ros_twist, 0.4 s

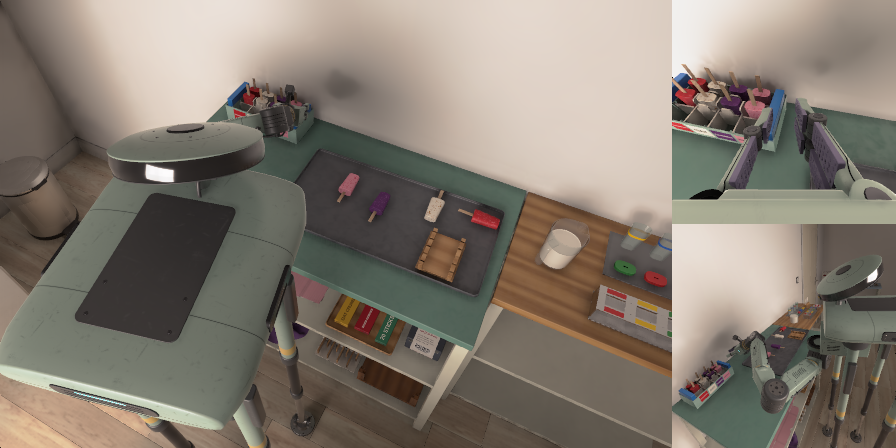R 780 3 157, 85 -3 -52, -3 -100 0, 28. Base. Camera -370 -362 1124, 60 12 -79, 22 -98 2

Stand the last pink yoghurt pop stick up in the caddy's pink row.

twist: {linear: {x: -0.094, y: -0.073, z: -0.031}, angular: {x: -0.15, y: 0.89, z: 0.78}}
gripper: {position: 0.028}
cmd_vel: {linear: {x: 0.000, y: 0.000}, angular: {z: 0.000}}
